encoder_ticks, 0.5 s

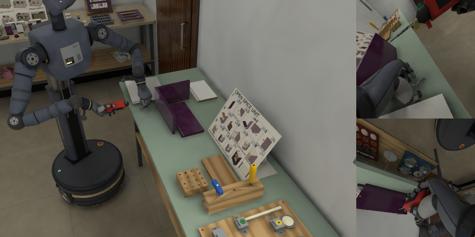R joints 19 39 -52 126 -132 46 11, 419 17 972, 55 84 4, -22 19 -96, 27, tips 15 26 124, 23 62 124, 1 74 126, -12 72 121, -28 66 109. L joints 6 53 -29 123 37 -59 19, 434 225 875, 0 0 -100, -90 44 0, 8, tips 17 -31 106, 18 -63 107, 7 -43 74, -10 -40 66, -21 -39 60. Torso joints 764. Base. Camera 1642 -880 2086, -50 60 -63, 76 65 1
2265,2496,1460,3481,545,2567,2170,27,15,26,124,23,62,124,1,74,126,-12,72,121,-28,66,109,2113,2651,1721,3442,2468,1379,2263,8,17,-31,106,18,-63,107,7,-43,74,-10,-40,66,-21,-39,60,764,0,0,2048

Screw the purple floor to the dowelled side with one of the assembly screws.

2162,2532,1410,3497,483,2540,2133,12,17,70,102,20,45,117,5,49,115,-11,62,118,-27,65,109,2112,2652,1721,3443,2467,1378,2263,8,17,-31,106,18,-63,107,7,-43,74,-10,-40,66,-21,-39,60,764,0,0,2048
